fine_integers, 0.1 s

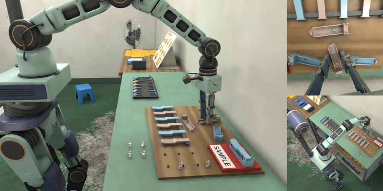R 690 -60 41, 8 2 -100, -24 97 0, 35. Base. Camera 394 -793 435, 5 93 -38, 100 -5 0
68960,-6014,4080,-3687,30343,83,3486,0,0,0

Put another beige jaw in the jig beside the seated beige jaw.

69000,-6006,3643,-3680,30321,73,3486,-7,5,0
